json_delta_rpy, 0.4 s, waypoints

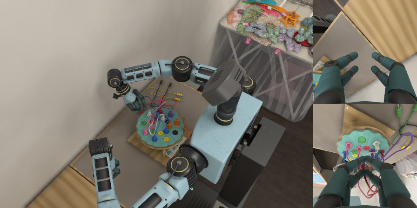R 462 -18 232, -48 -21 -85, 41 -91 0, 0, tips 18 -4 132, 19 6 133, -19 5 132, -19 -7 132. L 363 338 230, 0 0 -100, 68 73 0, 30, tips 18 23 131, 19 -23 131, -19 -23 131, -19 23 131. Base. Camera -99 628 1360, 36 -50 -79, -81 -59 0

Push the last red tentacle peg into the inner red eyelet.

{"right": {"position": {"x": -28.0, "y": -21.7, "z": -58.9}, "rotation": {"roll": -0.2, "pitch": -0.6, "yaw": 13.5}, "thumb": {"thumb_x": 0.1, "thumb_y": 23.1, "thumb_z": -14.0}, "index": {"index_x": 0.0, "index_y": -35.9, "index_z": -25.9}, "middle": {"middle_x": 0.0, "middle_y": -33.5, "middle_z": -23.8}, "ring": {"ring_x": 0.0, "ring_y": 31.8, "ring_z": -21.5}}, "left": {"position": {"x": 0.0, "y": -0.3, "z": 0.0}, "thumb": {"thumb_x": 0.0, "thumb_y": 0.1, "thumb_z": 0.0}, "index": {"index_x": 0.0, "index_y": -0.1, "index_z": -0.1}, "middle": {"middle_x": 0.0, "middle_y": -0.1, "middle_z": -0.1}, "ring": {"ring_x": 0.0, "ring_y": 0.1, "ring_z": -0.1}}, "base": {"forward": 0.0, "left": 0.1, "turn_left": 0.0}}
